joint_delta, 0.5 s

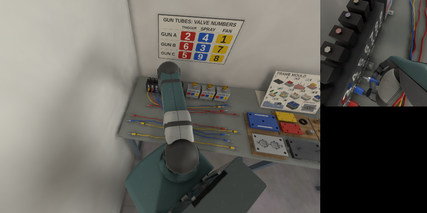R joints 31 75 77 6 124, 624 -321 43, 77 11 -62, -52 -46 -72, 2, tips 17 34 106, 20 58 109, 6 45 63. Torso joints 832. Base. Head -37 55. Camera -2 130 953, 46 -34 -82, -60 -80 0

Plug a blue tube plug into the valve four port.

R502503493502501498t502508496i501491495m500500500 B500500500
